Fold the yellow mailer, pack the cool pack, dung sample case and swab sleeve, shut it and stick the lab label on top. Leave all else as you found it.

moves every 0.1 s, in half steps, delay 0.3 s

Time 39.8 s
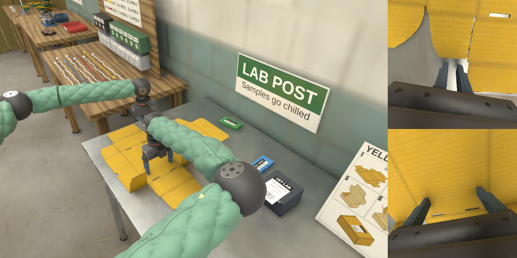C536 R461697452500600500579500562099e518611343 L439696525500600500412500453017e322634476

L507500491
L508498488
L507498489
L506496487501490497500
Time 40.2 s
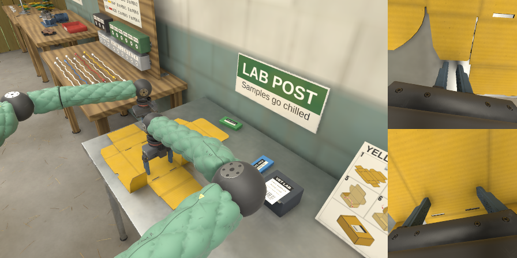C536 R461697452500600500579500562099e518611343 L440698525500600500411500454017e323635476

L506494487504478494500
L503492486506472487500
L503490486507472485500
L504484488507478485500
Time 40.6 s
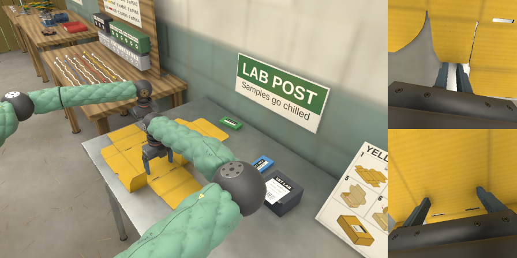C536 R461697452501600500579500562099e518611343 L440698524501600501413501451018e323635476

L508474486503488486500e487498500
L512464481501494491500
L518456474
L525452465496500500500
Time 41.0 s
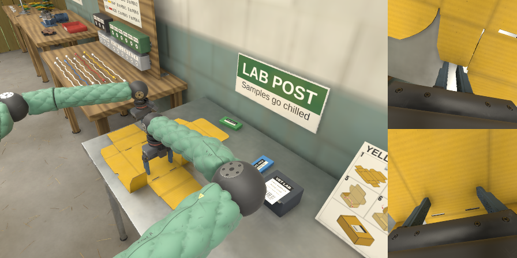C536 R461697452501600500579500562099e518611343 L440697523509599509425512435017e316636476

L534452453494502502500
L542464442492504507500
L550472434488508513500e572484499
L552486434488510515500
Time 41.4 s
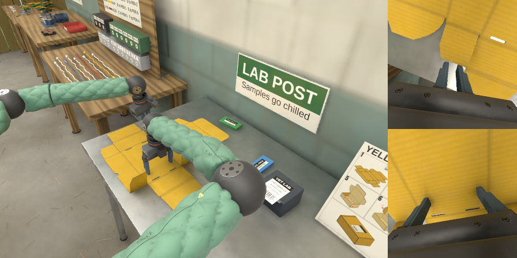C536 R461697452501600500579500562099e518610343 L442687521512599510427515433017e316632476

L553498431490512512500
L547522438492508507500
L538544447
L524550466e533522498
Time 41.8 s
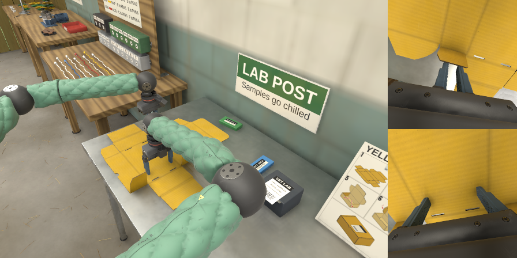C536 R461697452500600500579500561099e518611343 L452681508503600503423505437017e327628476

L515546477
L504532492
L491522499
L466500489500504500500
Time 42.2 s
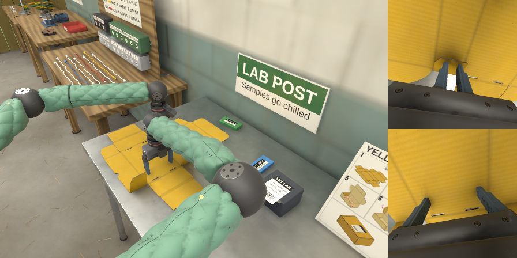C536 R461697452500600500579500561099e518611343 L460690497500600500420500440017e336631476

L440480475500508500500
L417474471500508500500
L404480478500508500500e417496501
L398488489500508500500e409498497
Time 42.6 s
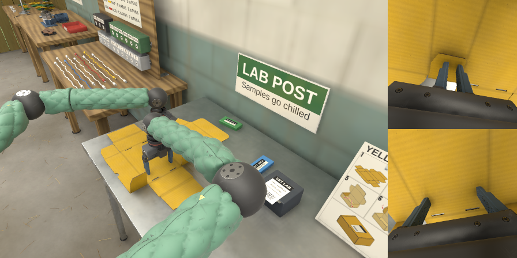C536 R461697452500600500579500562099e518611343 L460695496500600500420500440017e333633476

L397494498500508500500e412504494
L398500501499508503500e413504490
L396498500499506503500
L396498500500506500500
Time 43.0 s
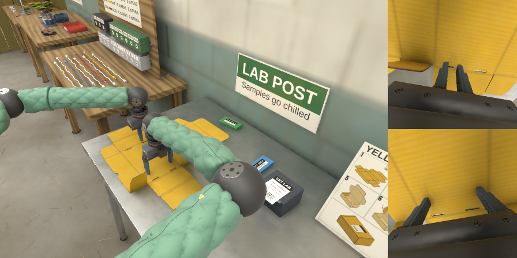C536 R461697452500600500579500562099e518611343 L438690491501600500416501446017e312631476

L398496501500506500500
L394500501498508501500
L402504500498508501500e417504473
L435522498
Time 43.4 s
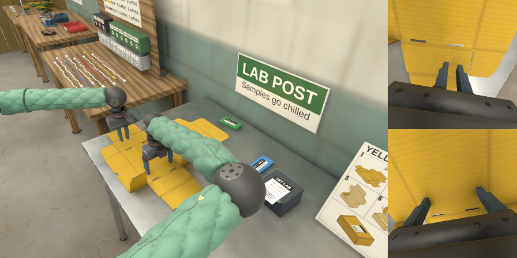C536 R461697452500600500579500562099e518611343 L415691492501600500413501450017e290632473

L472534500
L493528498501500502500
hold
hold
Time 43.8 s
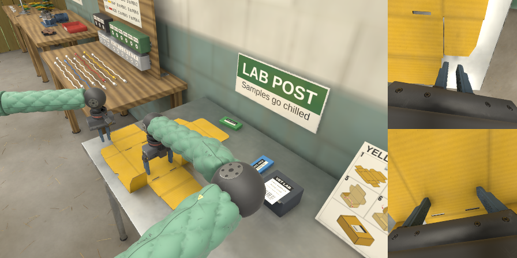C536 R461697452500600500579500562099e518611343 L396693492501600500411501454017e272633467

hold
L503504497
L506510493
L507508489
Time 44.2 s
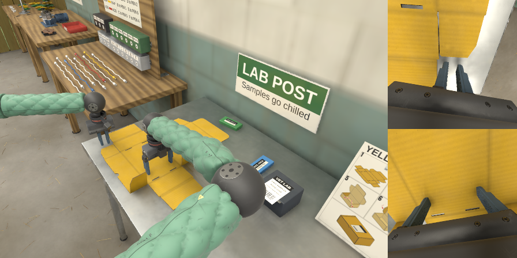C536 R461697452500600500579500562099e518611343 L395696492500600500411500454017e271635467

L507500489
L507498489
L508498488
L507496489501490497500
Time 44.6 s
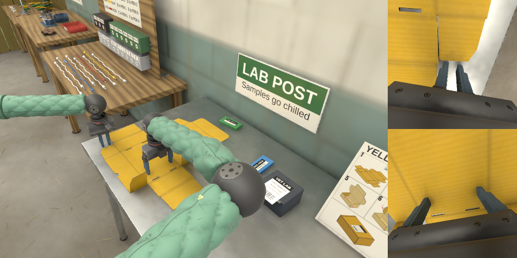C536 R461697452500600500579500562099e518611343 L396698491500600500411500454017e272635467

L506494487504478492500
L503492486506472487500
L504490488507472485500
R497524497501500502500 L507484489507478485500
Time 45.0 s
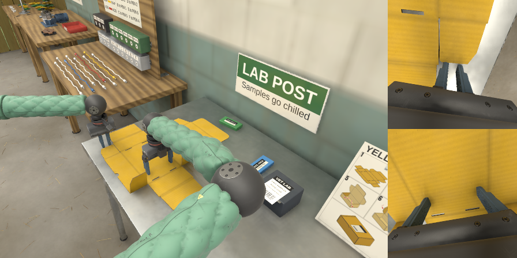C536 R461697452501600500579500562099e518611343 L396698490501600502414501449017e272635467

L508476488505486485500
L513464482503494490500e495490498
L519454476
L528452466497500499500
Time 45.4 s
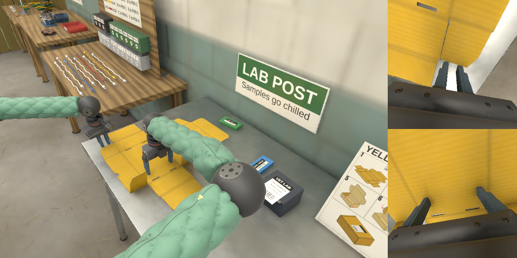C536 R461697452500600500579500562099e519611343 L396696489509599509426513434018e267636465

L535454457494502500500
L546460445491504505500
L551474436489506510500
L552484434488510513500e574486526
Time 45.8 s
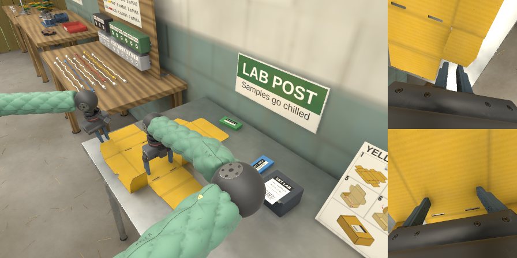C536 R461697452500600500578500562099e519611343 L398687487511599511427515434018e267633465

L552500432490512512500
L545524438495508508500
L539546445
L525550465498500501500
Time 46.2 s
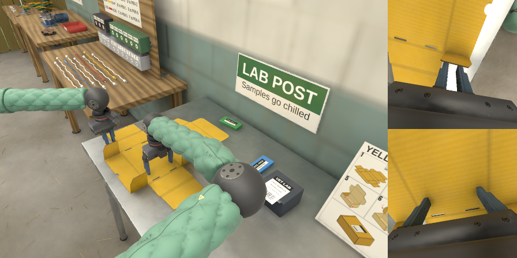C536 R461697452500600500578500562099e519611343 L410681472502600502422503438017e281630470

L512546481
L504534494e510514503
L499522496499500498490e504508500
L502502471e507502502
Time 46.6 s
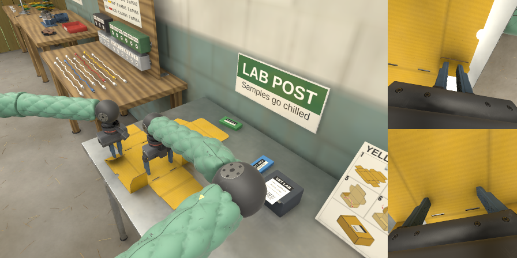C536 R461697452500600500578500562099e518611343 L416691463499600500420499440017e291632473

L504488443500500500482
L486484426
L463494428
L462510448
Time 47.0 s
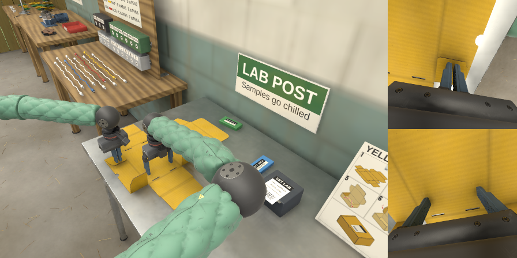C536 R461697452500600500578500562099e519611343 L417694459500600500420500440000e292634473

L474520471
L489516487
hold
hold
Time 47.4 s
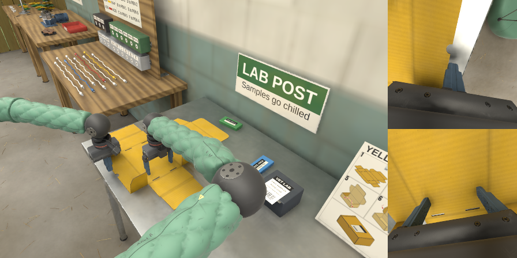C536 R461697452500600500578500562099e518611343 L411695446500600500420500440000e288634472

hold
hold
hold
hold
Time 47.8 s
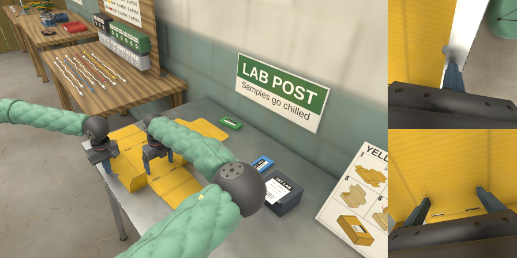C536 R461697452500600500578500562099e518611343 L410696445500600500420500440000e287635472

L504504499
L506510498500498500500
Re497524510 L509508501e514500503
L510502503
L510498505
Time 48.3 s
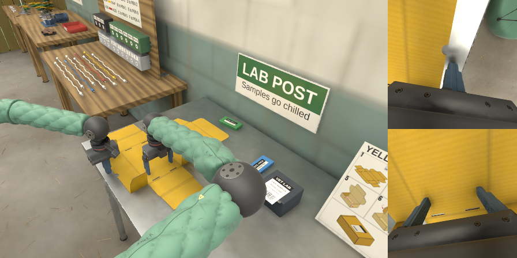C536 R461697452500600500578500562099e518611343 L410697445500600500420500440000e287635472

L509498507
L506494504
L508490504502500499500
L508482504
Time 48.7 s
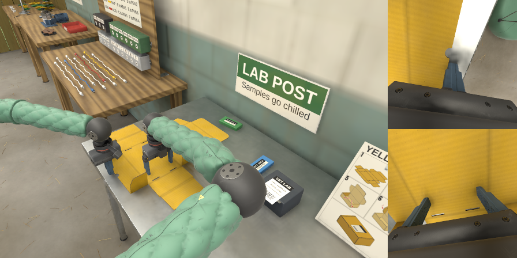C536 R461697452500600500578500562099e518611343 L412698446500600499421500439000e289635472

L510472503
L513462506
L518456508
L525450514
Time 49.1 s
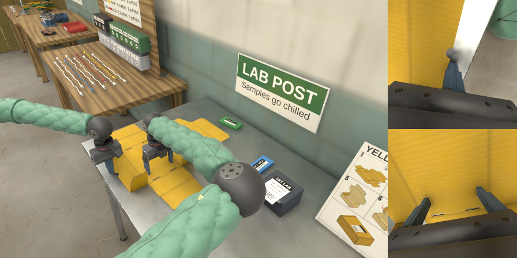C536 R461697452500600500579500561099e518611343 L412697447499600499421499439000e290634473

L533448520
L541454525e536480506
L547464529
L548478531
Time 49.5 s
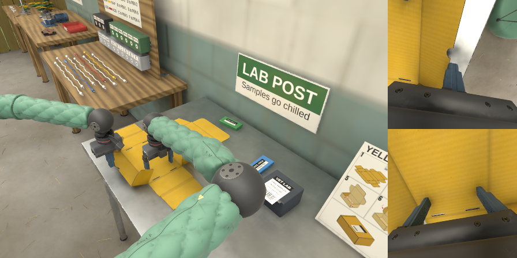C536 R461697452500600500579500561099e519611343 L414688449498600499421498439000e292631473

L542490527501500497520
L518490508
L490482491501500497540
L475484479
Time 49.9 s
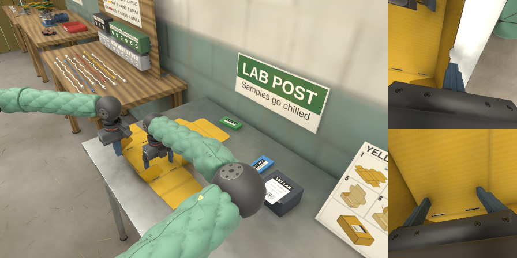C536 R461697452500600500579500561099e518611343 L422680455499600500421499439000e299627474

L475494479
L483516483
L490536491e494514500
L499544496
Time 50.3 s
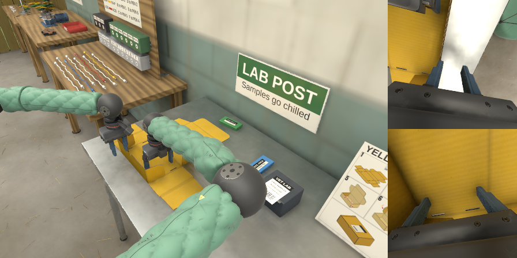C536 R461697452500600500579500561099e518611343 L422678454500600500421500439040e299627474

L502538499
L510520505
L519500512
L526484518
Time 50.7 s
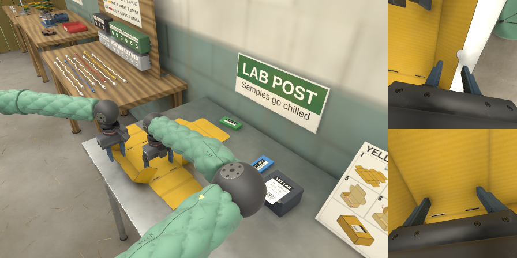C536 R461697452500600500579500561099e519611343 L420685452500600500421500439040e296629474

L530478523
L534484524
L532496522500500500495
L518516513e520506503
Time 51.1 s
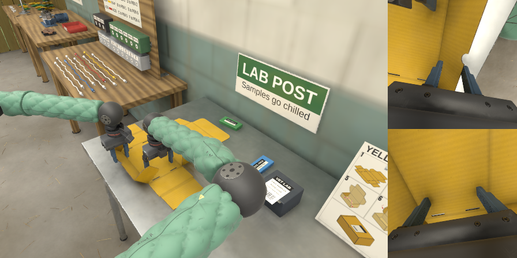C536 R461697452500600500579500561099e519611343 L423686455500600500421500439040e299630474

L506536504502500499492e511516502
L501542497e507522502
L501540497e507522502
L499524498e509514501
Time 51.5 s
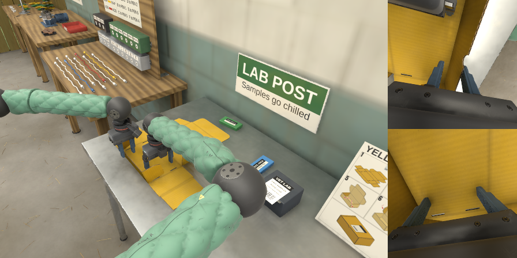C536 R461697452500600500579500561099e518611343 L429686459499600500421499439036e304630475

hold
hold
L501498497500500500468
hold
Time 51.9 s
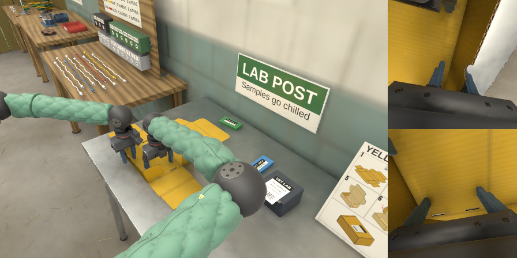C536 R461697452500600500579500561099e518611343 L429693460500600500421500439032e305633475

hold
hold
R497524497
hold
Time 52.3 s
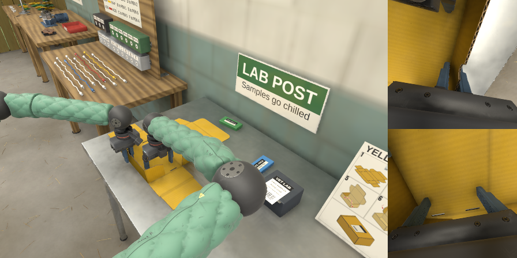C536 R461697452500600500579500561099e518610343 L429694459500600500421500439005e304633475

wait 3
L499498498
hold
hold
L500506500
R497520497 L500514500
R497498499500500500500
R504474505500502500500
R532460522
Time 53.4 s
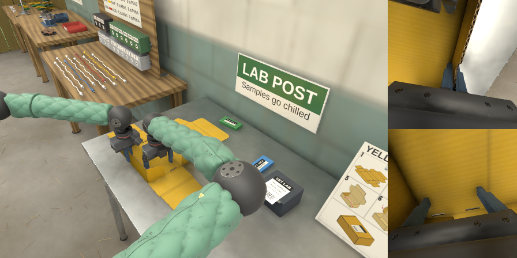C536 R461697452500600500579500561100e518610344 L429694459500600501421501439002e304633475

R565460538e496500506
R585472545e493508511
R588476542e495516510
R584484520e504514499
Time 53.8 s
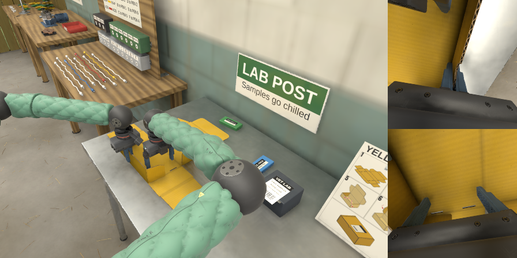C536 R464693454500600500580500561100e518610344 L429694460500600500421500439002e305633475

R579486494
R557490477
R533496469
R507498474
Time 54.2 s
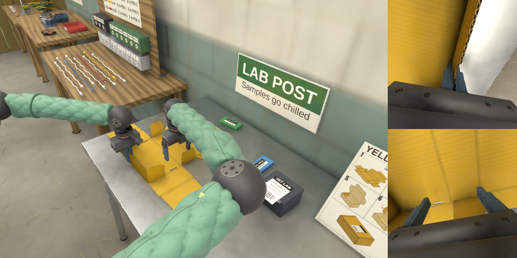C536 R482689463500600500580500561100e519610343 L429694460500600500421500439002e304633475

R490496480
R481492484
R481488484e497496503
R477478479e498492501
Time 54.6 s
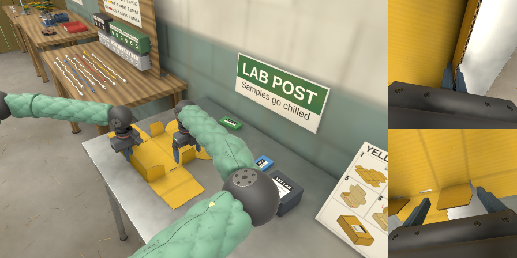C536 R490688457500600500580500561100e523610337 L429694460500600500421500439002e304633475

R473472474e500490496
R467472469e502490493
R464474466499500503494e500490496 L502514499
R460480466
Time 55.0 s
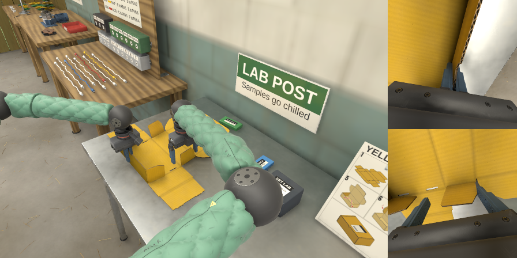C536 R487685454501600501580499560101e524607335 L429694460500600500420500440003e304633475

R458484467497500503488
R458492468
R464500471497500503493
R464506473
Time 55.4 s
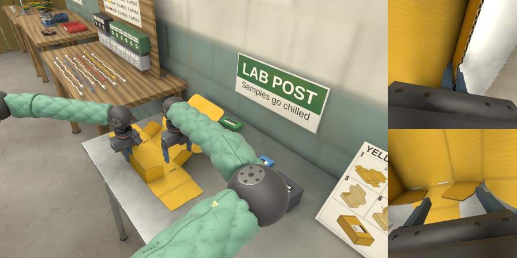C536 R480679449501600502580498560097e525602331 L429694459500600500420500441002e304633475

R467510474497500503496e498508507
R470514481
R475516490499500503496
R485516493
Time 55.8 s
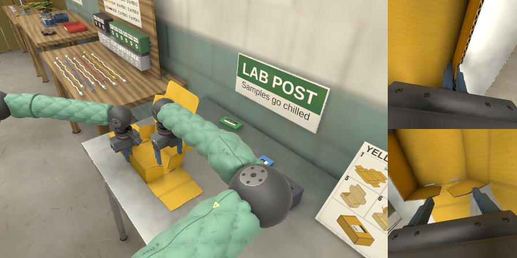C536 R472677443501600501580498560083e525600330 L429694459500600500420500441002e304633475

R493516494
R496516495
hold
hold
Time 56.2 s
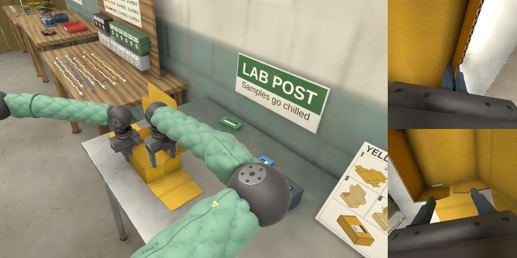C536 R468679441501600501580498560075e525600330 L429694459500600500420500441002e304633475

R498518494498502501494 L502508499500496500522
R500518494498506501500 L502498499
L502464499
L502424499500496500500
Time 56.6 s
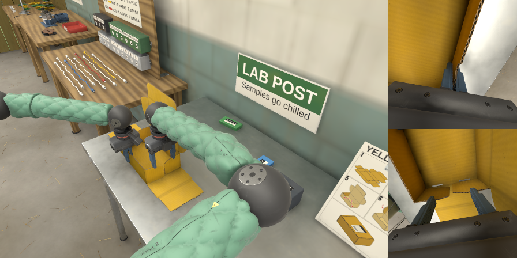C536 R467679441501600501580499560074e525600330 L429694459500600500420500440002e304633475

R500516496 L498404505500492500500e502464499
L494412517500486500500e499466498
L485446535500474500500e489486498
L480480550500466500500e484498497
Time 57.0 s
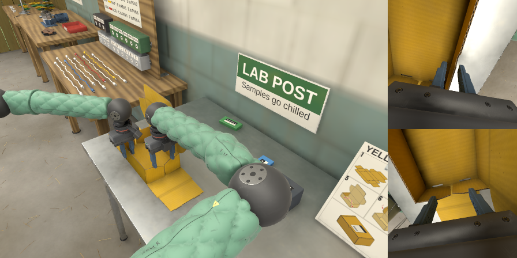C536 R467680440501600500581499559068e525600330 L429684460500600500421500439024e304630475

L478500557500462500500
L479500559500460500475
L480500556500460500500
L480500554502462499500
